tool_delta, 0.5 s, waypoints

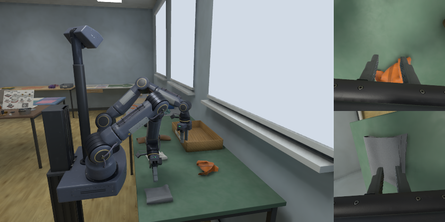R -62 633 969, 13 74 -67, -14 68 72, 22. L 112 506 1217, -1 100 0, 57 1 82, 41. Base. Camera 688, 0 25 97, 100 0 0

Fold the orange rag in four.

R494473477466499498511 L500500500500500500500 B500500500
